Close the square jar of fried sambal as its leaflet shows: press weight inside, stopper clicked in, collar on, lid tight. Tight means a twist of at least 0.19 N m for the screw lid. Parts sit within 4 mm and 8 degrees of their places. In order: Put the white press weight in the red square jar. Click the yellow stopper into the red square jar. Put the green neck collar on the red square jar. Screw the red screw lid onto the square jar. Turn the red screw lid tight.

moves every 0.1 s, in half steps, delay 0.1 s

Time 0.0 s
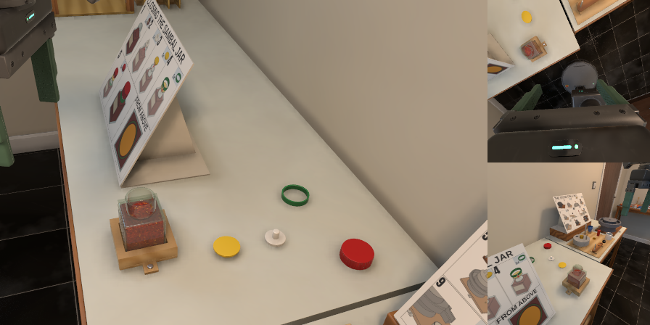C536 R450571350500600500497500400110e363499322

hold
B504503500
B513511500
B525520500
R507502505 B535528500
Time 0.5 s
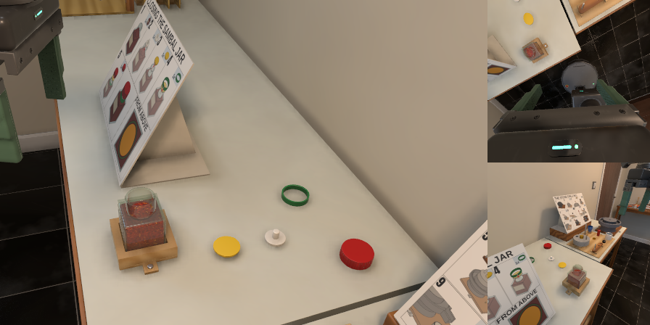C536 R453570352500600500497500400110e365499324

B540533500
B541535500
B538532500
B531525500
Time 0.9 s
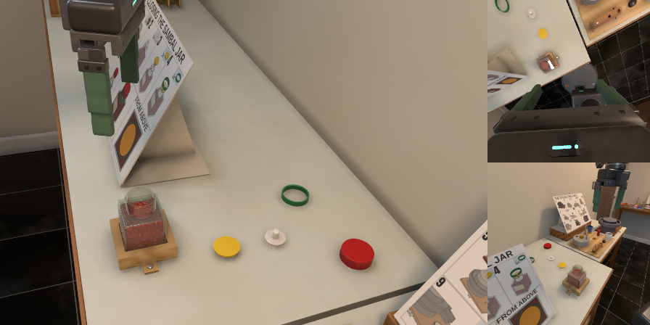C536 R472571367500600500497500400110e382499338

B521516500
B509507500
hold
hold
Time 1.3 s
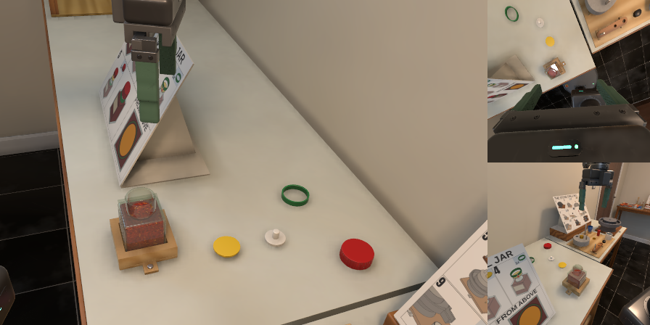C536 R480571373500600500497500400110e392499345

hold
hold
hold
R498500499
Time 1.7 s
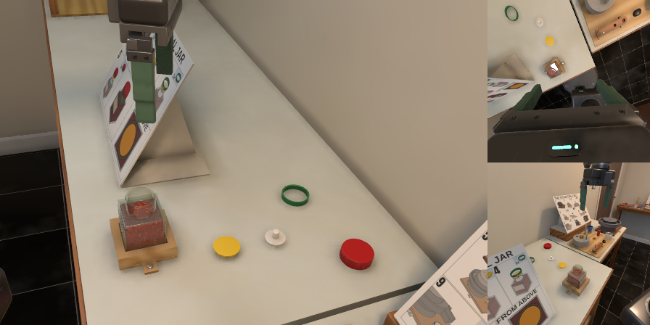C536 R479571373500600500497500400110e392499345

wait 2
R507510505500496500460
R517526511500492500460
R533546520500490500460
R547562528500490500500
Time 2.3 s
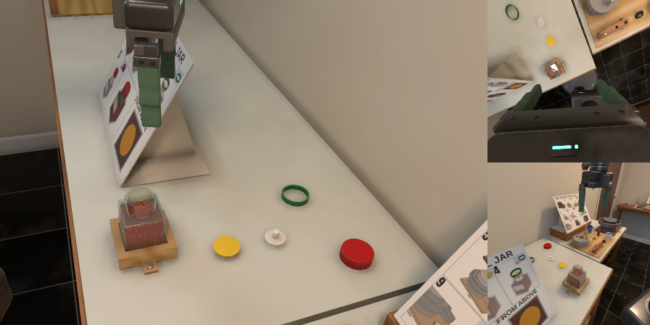C536 R481573374500600500500500400110e394499346

R555574534500490500460
R559580536501488498460
R559582536501488498500
R558582537501488498500
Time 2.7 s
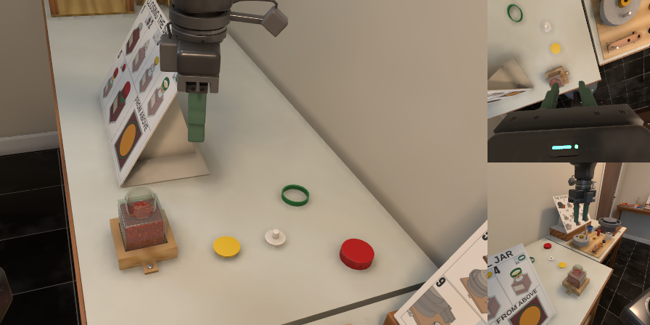C536 R493589381499600500509500400030e409501354

R560582538501488498500
R560580538501490498500
R558580537500490500500
R556582537500488500500
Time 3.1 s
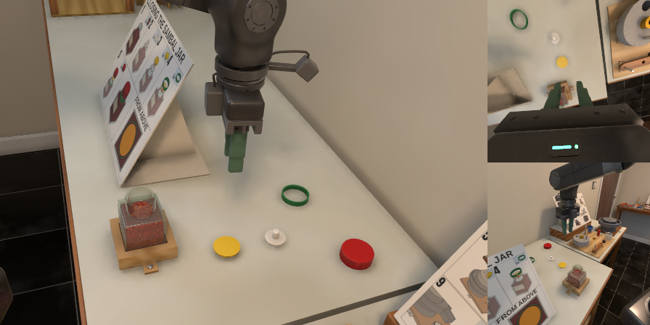C536 R506608390500600500517500401030e427508364

R556584537501488498500
R554582536501488498500
R553584533503488499500
R550584532503488499500
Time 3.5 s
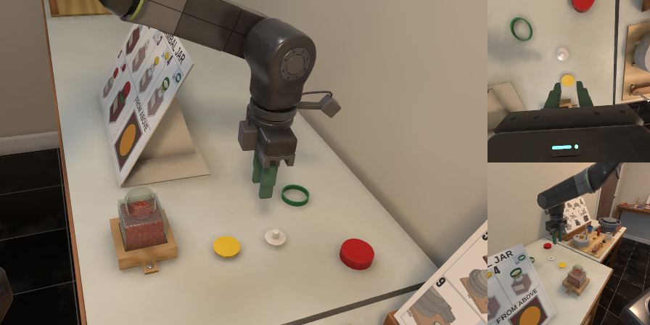C536 R519626398499600499526499403030e444519374

R538574523501490498500
R524558515501490498500
R512538507501492498500
R504522502501494498500
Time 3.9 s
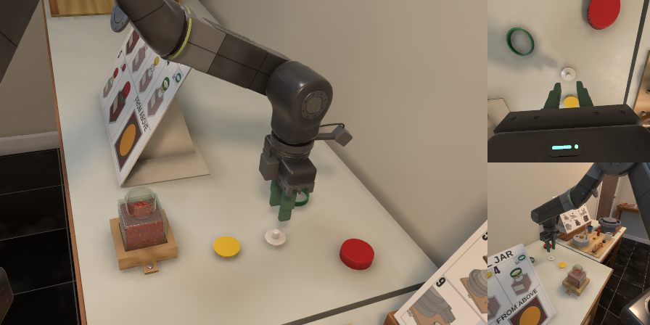C536 R528643404499600500534500406030e455531381

hold
hold
hold
hold
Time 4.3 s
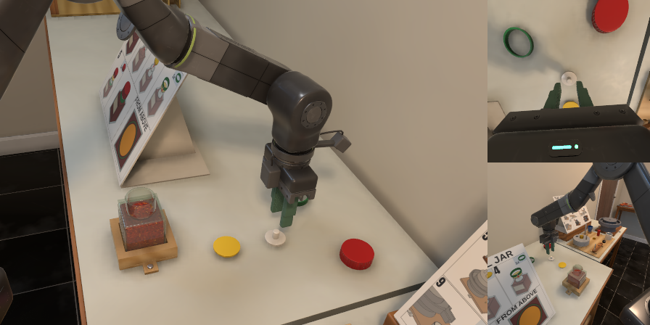C536 R528646404500600500537500407030e457532382

hold
hold
hold
R497498497
R497496497
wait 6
R494512498
R493528497
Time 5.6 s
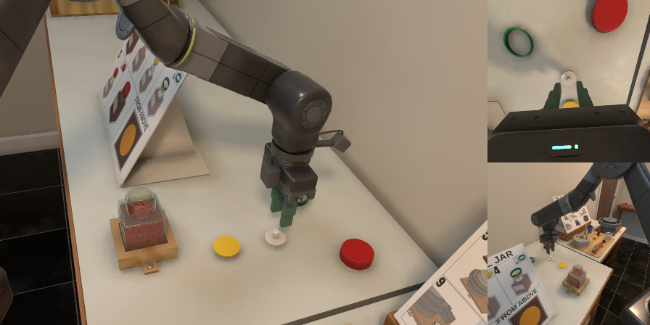C536 R528646404500600500537500407030e457532382

R493542497
R494546498
R496534498
R498520499
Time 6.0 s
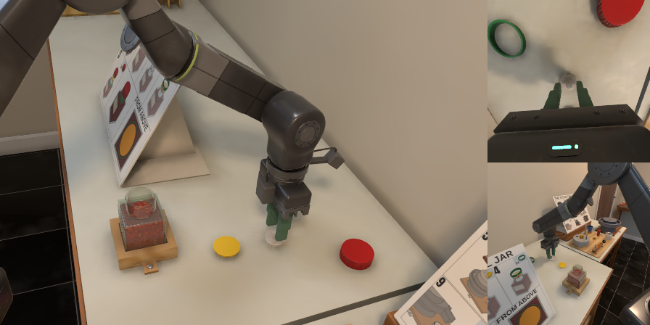C536 R527655404500600500537500407030e459535384

hold
hold
R499498497500500500477
hold
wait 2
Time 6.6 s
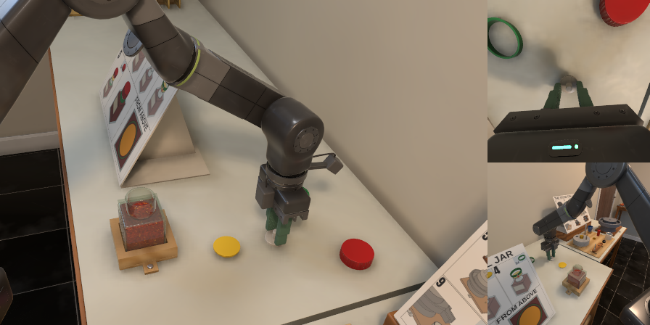C536 R527657404500600500537500407030e460537384

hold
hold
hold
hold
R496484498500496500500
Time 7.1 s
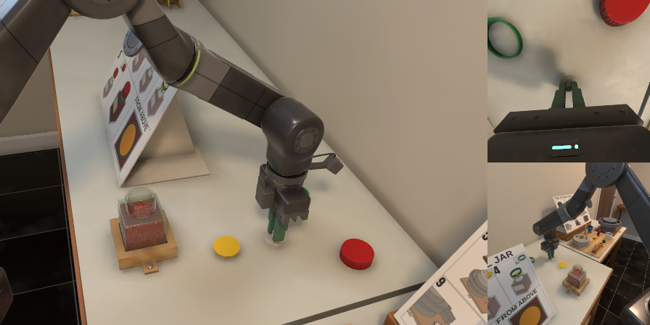C536 R527657404500600500537500407011e460537384

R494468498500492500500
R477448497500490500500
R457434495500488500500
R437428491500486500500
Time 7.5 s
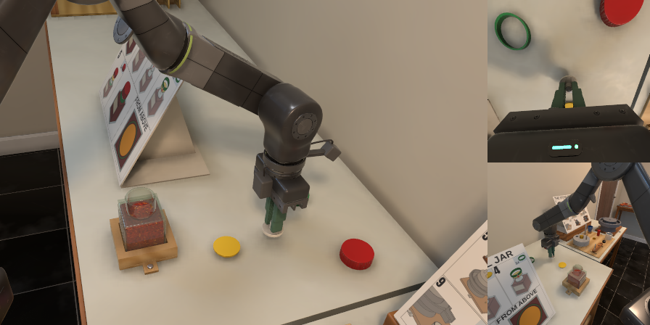C536 R524649403500600500542500409012e457533383

R422430489500488500500
R416436488500488500500
R414438488499486502500
R411438489499486502500
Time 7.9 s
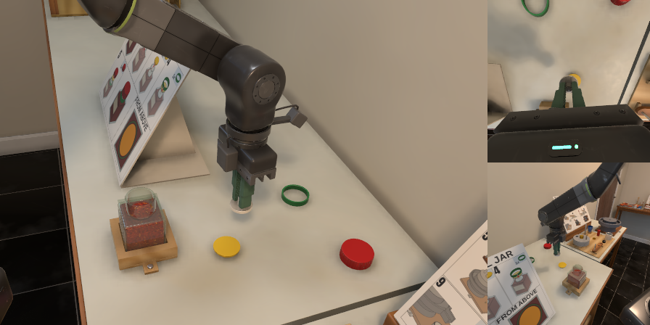C536 R507634401501600500551500414011e441519377

R411440489500488500500
R410444486500488500500
R407450485501488503500
R404466486501486503500
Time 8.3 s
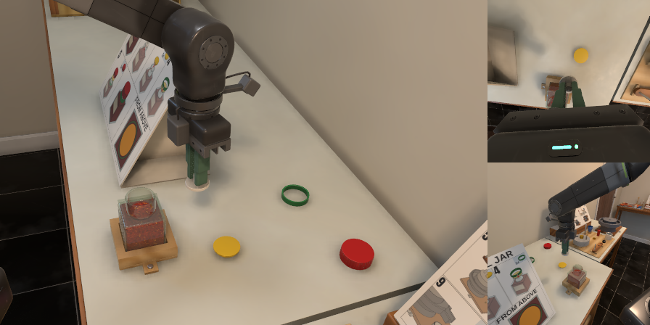C536 R488622399501600500559499420011e423508369

R403486487499486502500
R420508488499488502500
R445524492500488500500
R471524497500490500500
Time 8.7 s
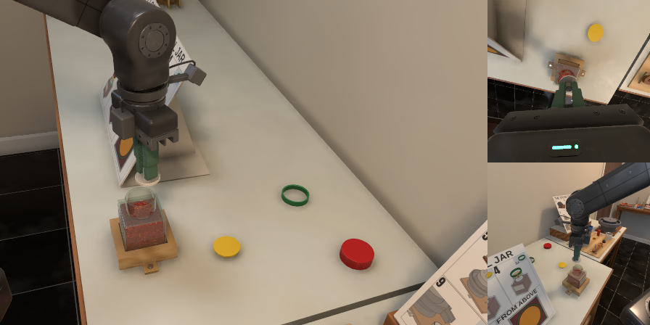C536 R469621396500600500567500426011e409502362

R490518498
hold
R499502497
R498498499500498500500
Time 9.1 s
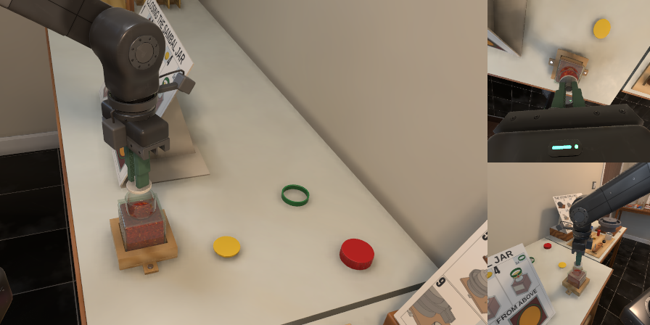C536 R467624396500600500569500428011e408502362

hold
hold
hold
R499500497
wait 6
R501500498
hold
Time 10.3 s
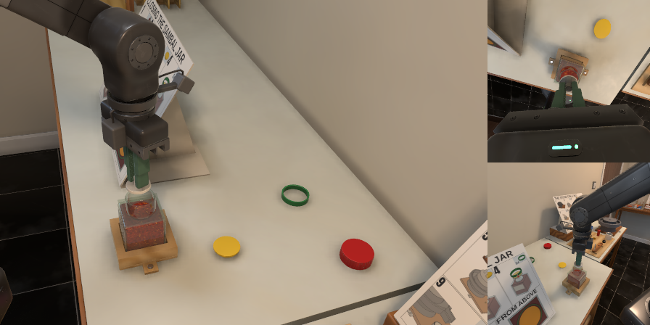C536 R467624396500600500570500429011e408502362

hold
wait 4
R500510500
R500522500
R500532500
